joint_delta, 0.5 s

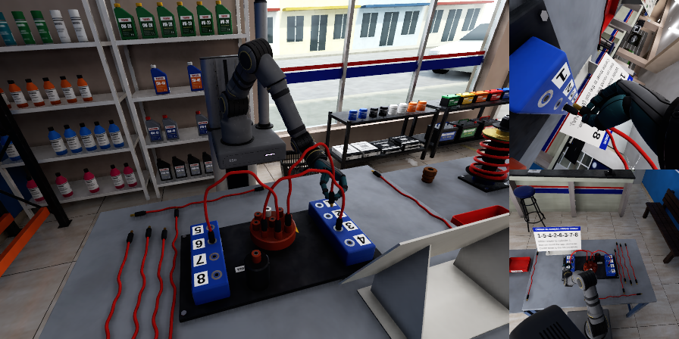R joints -13 39 19 119 26 -54 -97, 551 183 122, 79 -46 -41, 50 86 1, 9, tips 13 27 104, 17 49 105, 4 49 106. Torso joints 572. Base. Camera 1054 -150 531, -86 19 -48, 24 97 -5

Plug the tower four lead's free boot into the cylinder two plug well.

R511528486482470500510491t502521492i499488495m500490495
